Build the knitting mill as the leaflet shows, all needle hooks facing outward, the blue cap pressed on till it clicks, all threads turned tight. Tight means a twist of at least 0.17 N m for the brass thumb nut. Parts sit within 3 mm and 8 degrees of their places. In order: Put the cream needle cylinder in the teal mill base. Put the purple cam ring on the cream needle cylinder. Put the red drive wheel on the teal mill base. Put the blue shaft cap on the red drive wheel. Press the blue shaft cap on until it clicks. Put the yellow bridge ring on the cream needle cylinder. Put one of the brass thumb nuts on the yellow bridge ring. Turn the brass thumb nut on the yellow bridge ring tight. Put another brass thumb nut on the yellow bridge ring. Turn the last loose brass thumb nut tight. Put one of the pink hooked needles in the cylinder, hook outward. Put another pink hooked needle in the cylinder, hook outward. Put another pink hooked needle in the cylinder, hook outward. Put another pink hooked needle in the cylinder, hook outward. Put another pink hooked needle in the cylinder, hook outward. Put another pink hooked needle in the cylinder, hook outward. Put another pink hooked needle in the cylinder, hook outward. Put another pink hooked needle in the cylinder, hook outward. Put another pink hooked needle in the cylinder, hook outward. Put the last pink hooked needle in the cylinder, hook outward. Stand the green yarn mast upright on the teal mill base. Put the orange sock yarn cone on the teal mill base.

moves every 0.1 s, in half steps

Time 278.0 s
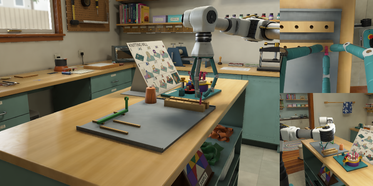C513 R564559499500600500547500412017t500485700i513508699m487508700e633496552

Rt500504500i498499500m502499500
Rt500506500i496498500m504498500
Rt500506500m504498500
Rt500506500i496498500m504498500
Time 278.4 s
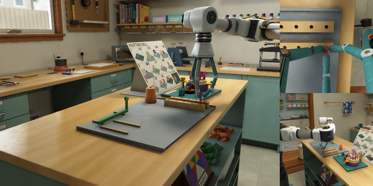C513 R564559499500600500547500412009t500491700i510506699m490506700e633497552

Rt500506500i496497500m504497500
Rt500502500i496497500m504497500
Rt500503499i497498499m503498499
R501498498t500507496i492495496m508496496
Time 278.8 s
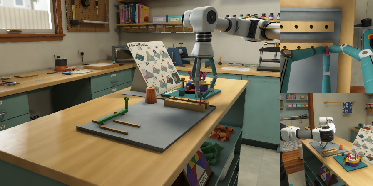C513 R564559499500600500547500412005t500493700i508505700m492504700e633497552

Rt500509496i491495496m509495496
hold
Rt500507498
hold
hold
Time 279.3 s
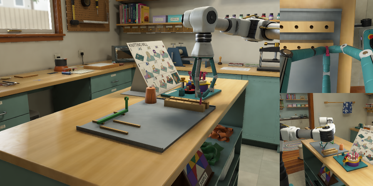C513 R564559499500600500547500412003t500494699i508505699m492505699e633497552

R501478498
R501454498502498501500
R501420507502482501500
R503398520502460501500
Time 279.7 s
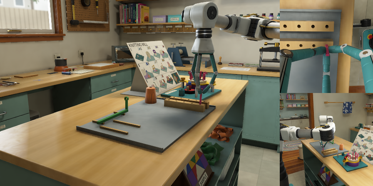C513 R564554499500600500549500413003t500494699i508505699m492505699e633495552

R508400549500430500500
R512418576499408502500e554482508
R515446596501394503500
R514468602501390503500
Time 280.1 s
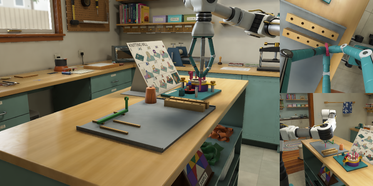C513 R565540510499600499582500443003t500494699i508505699m492505699e639491553

R514484600503388504500
R511492596503386504500i492494496
R513496592503386504500
R515496589504386505500
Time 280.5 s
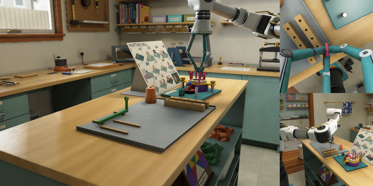C513 R566538524498600499600502494003t500494699i508505699m492505699e648493554

R513498588504386505500
R513498588504386505500
R512496590505386503500
R512496590505386503500
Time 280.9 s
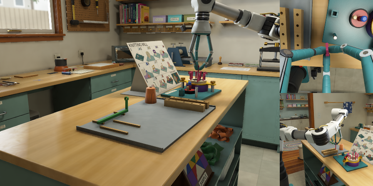C513 R569538541496600499579504562003t500494699i508505699m492505699e655495554

R513498592507386504500
R514498595507386504500
R514498602507386504500
R516498608507388504500e515496501
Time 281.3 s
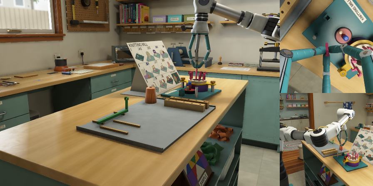C513 R571538557495600499526503596003t500494699i508505699m492505699e658496554

R515500614505394503500
R516502612505406503500
R512512585505432503500
R509522552505458503500
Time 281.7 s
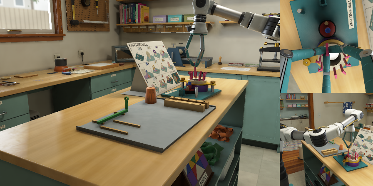C513 R573539576494600498473501596003t500494699i508505699m492505699e659495554

R505522521
hold
hold
hold
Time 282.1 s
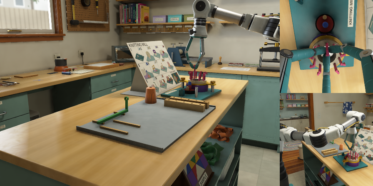C513 R574542579493600499465499594003t500494699i508505699m492505699e660496554

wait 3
R500496496
hold
hold
R500498496499500497500
R498500495499504493500
R497502494500504491500
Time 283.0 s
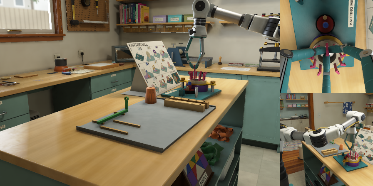C513 R573542579494600499465499594003t500494699i508505699m492505699e659496554

R497504496
R500506496
R502506496501500498500
R502508496
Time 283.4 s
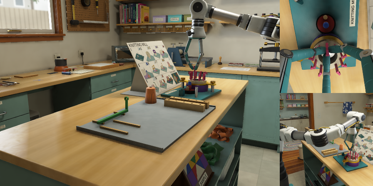C513 R573544578498600499467500594003t500494699i508505699m492505699e657496554

R499508497
R502510496
R502510496
R502512496
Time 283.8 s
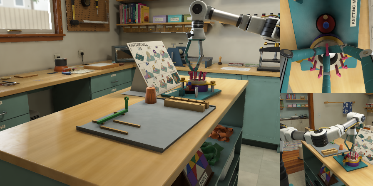C513 R573546578498600499466500594003t500494699i508505699m492505699e657496554

R500512496
R499512497
R501510498
R502510496t500506498m509494496
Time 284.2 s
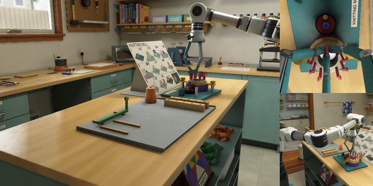C513 R573548578498600499466500594003t500494699i508505699m492505699e658497554

R502510496500502500500
R502512496
R501512498
R501512498
